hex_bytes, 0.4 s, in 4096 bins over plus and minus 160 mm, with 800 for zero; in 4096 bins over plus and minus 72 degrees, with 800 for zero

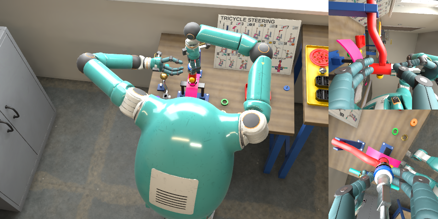R 38 1412 1101, 0 100 0, 31 0 -95, 34, tips 0 -26 145, 12 25 146, -12 24 146. L -21 1481 1155, 99 0 -16, 0 -100 -1, 42, tips 0 30 146, 12 -29 146, -12 -29 146. Base. Camera 1704, -6 85 52, 100 7 0

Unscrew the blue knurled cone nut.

7FA8008008047FD692AC080074282B80089281D80088C81D800800800800800800AA3800800800800800800800800800800800800
